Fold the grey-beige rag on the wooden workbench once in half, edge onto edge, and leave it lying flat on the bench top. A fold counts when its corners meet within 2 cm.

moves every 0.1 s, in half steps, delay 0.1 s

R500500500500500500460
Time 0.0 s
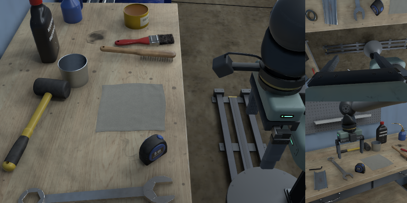C545 R546614338500600500502500600110e602544409

R489504513500498500460
R472508533500494500460
R450514561500488500460
R430520585500482500460
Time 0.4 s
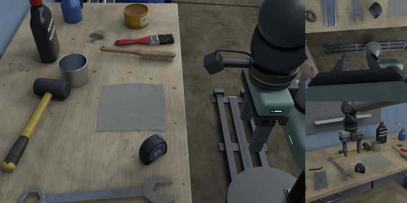C545 R542615343500600500498500600047e602544410

R420524597500480500500
R418526598500480500500
R418526595500480500500
R418528598500480500500
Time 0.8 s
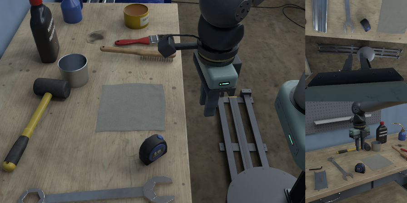C545 R525621364500600500483500599022e599545414

R418530598501480502500
R420530597501482502500
R418532595500480500500
R420534597500480500500
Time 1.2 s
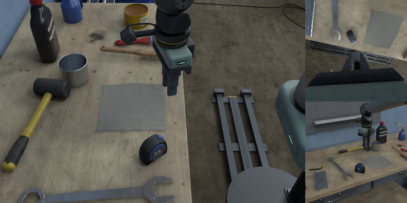C545 R507627386500600500469500595022e590547419

R421538596501480502500
R422540593501480502500
R420542594500480500500
R422546593500480500500
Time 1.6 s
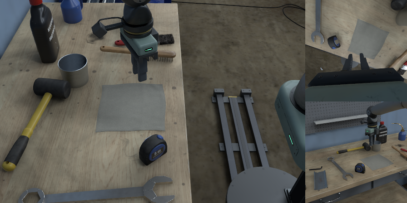C545 R489636407500600500455500589022e576554425

R423552592501482502500
R424556589501482502500
R427564587501480502500
R431572582501480502500
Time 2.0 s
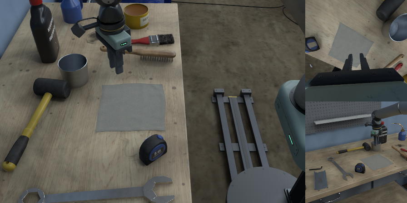C545 R472647427501600500442500581022e561566433

R441582569500482500500
R454588555498482501500
R470580537500484503500
R483562517501490502500
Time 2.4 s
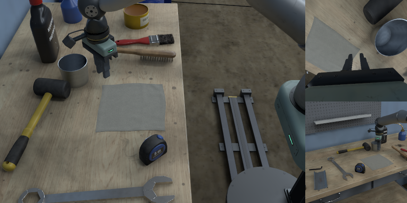C545 R461665441501600499431501572022e549582441

R492538503501494502500
R497518500
hold
R500500500
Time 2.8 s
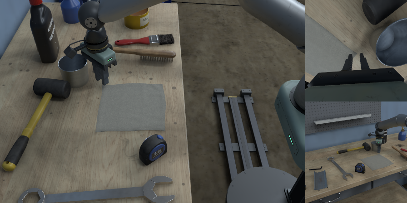C545 R459673443500600500428500569022e546588442

R500500500
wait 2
R499502498
R500508497e497506507
R500512497
R500512500
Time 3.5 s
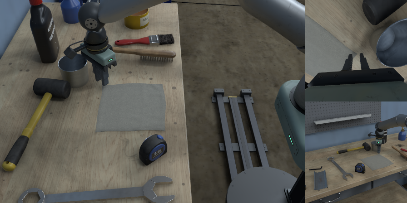C545 R459674442500600500428500569022e546588443

R500510497
R500512497
R500512500
R500512500
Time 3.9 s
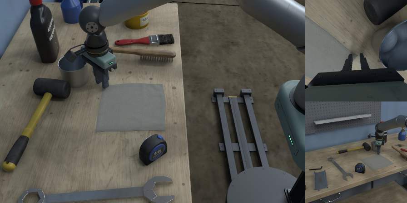C545 R459676442500600500428500570022e545589443

R500510500
R500510500
R500516500
R500500500
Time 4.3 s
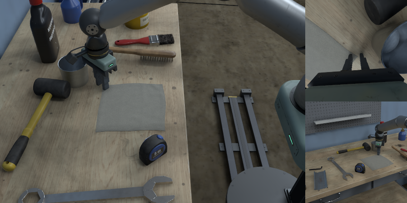C545 R459677442500600500428500570022e545590443

hold
hold
hold
hold
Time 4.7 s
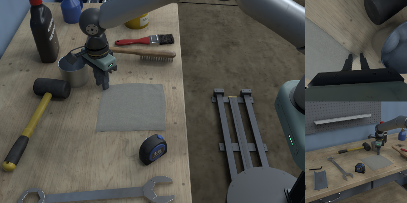C545 R459677442500600500428500570022e545590443

hold
R500504500
R502504499500500500494
R502504496
R504504495500500500494
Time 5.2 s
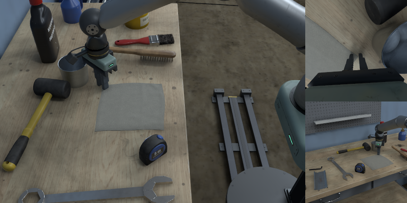C545 R459677442500600500428500570016e545589443

R505504494
R506504495500500500495
R507504495500500500495
R505504497
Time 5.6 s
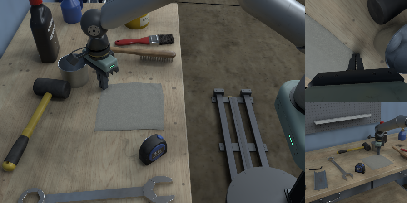C545 R460677441499600500428500570002e545588443

R503504498
R502504496
hold
hold
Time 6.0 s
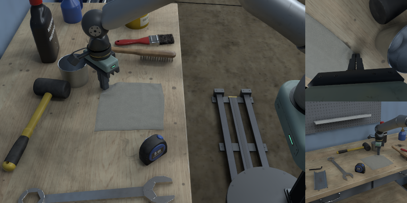C545 R461677440499600500428500570002e546587443

hold
R503492498502480503500
R508478497506462505500
R516460498506456508500
R522454496505456507500
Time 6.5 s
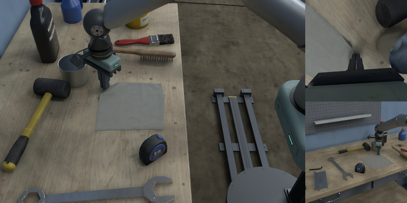C545 R462675440497600502419497559002e548585443

R534450496503456508500
R540454494504458509500
R551458495503458510500
R557466494501456509500
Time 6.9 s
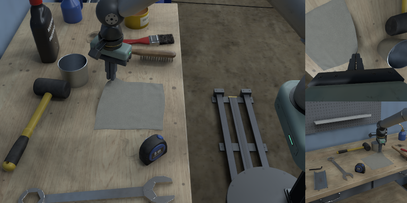C545 R468665439490599503405489529002e558572445

R562474497501456509500
R564486496501456509500
R566498499499458508500
R565508505499458508500
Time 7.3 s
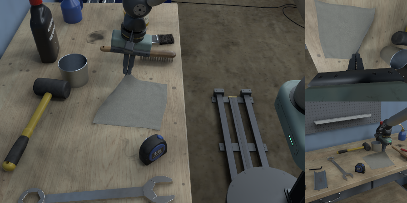C545 R482659438482598500402482496002e572561448

R556512506497464507500
R545514505496472505500
R527510503
R510504503500496500500
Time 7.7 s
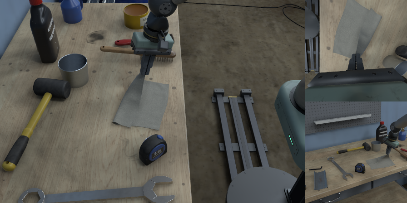C545 R494662439477597493408476470002e583556453

hold
hold
R500500500500500500500
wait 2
R518502504500494503500
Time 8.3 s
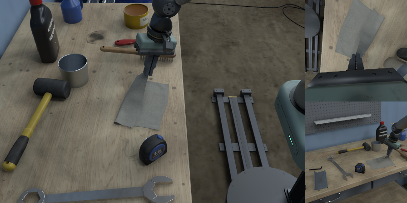C545 R495662439477597492408476468002e584556453

R535506507498488504500
R543512509496484505500
R542522507496482505500
R539528506497482507500
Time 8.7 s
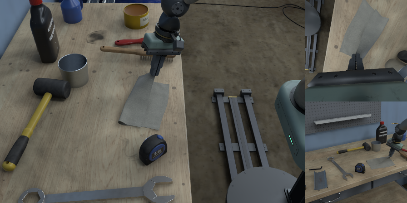C545 R501664440475596489412473461002e589554456

R533532506497482507500
R525536504496480505500
R520538503496482505500
R514532502498488504500
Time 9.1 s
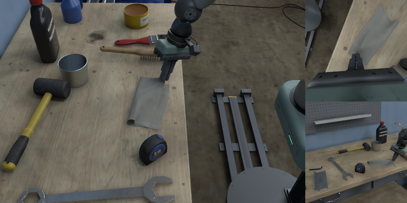C545 R509671442473595483420468450002e592556462

R508522501
hold
hold
R500500500
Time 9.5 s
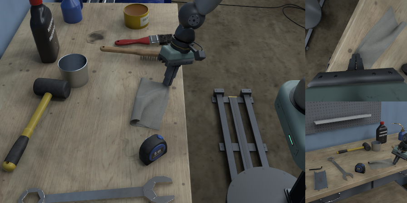C545 R511676442472594481423466446002e591558466

hold
R500500500500500500508
R501502502
R502502503500500500506
R505498504
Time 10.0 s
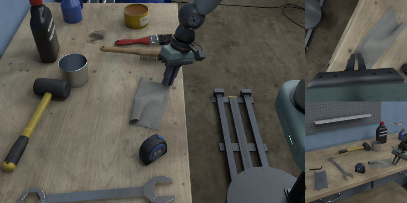C545 R511676442472594481423466446010e591558466

R508490504500500500506
R508480504
R507470503499504498500
R497466490498520497500
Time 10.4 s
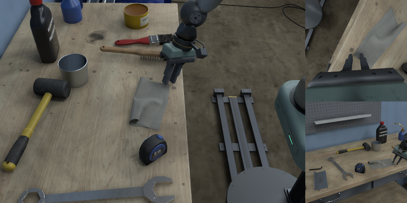C545 R512674443472594481423466446022e594557466

R489466474497538492500
R480470455496554488500
R478474445495564486500
R477480438497568485500
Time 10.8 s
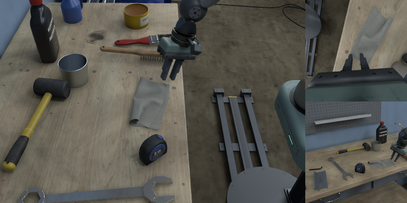C545 R510666438473595486410470469022e594551454

R476486436497570485500
R475492434495568486500
R475496434495568486500
R475502434495568486500
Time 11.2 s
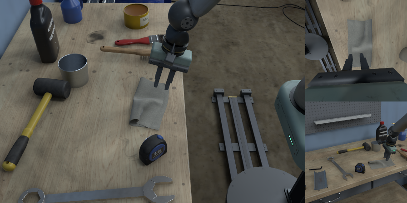C545 R505663424479598495404480520022e588550439

R475508434495568486500
R478516435494570485500
R478524435494568485500
R482532444495564486500
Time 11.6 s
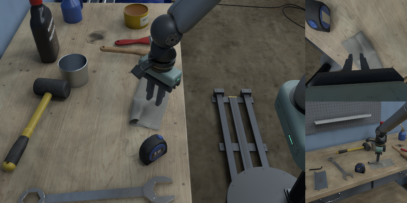C545 R500665409489599500425491566022e577554429

R486536456496558488500
R490534473499546491500
R496530488498532494500
R501518494498518497500
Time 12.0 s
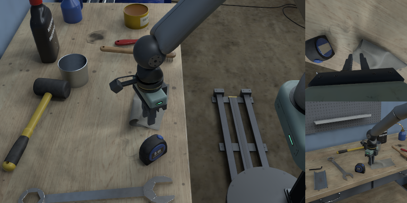C545 R496672400498600501459499591022e567560422

hold
hold
R500500500
hold
hold
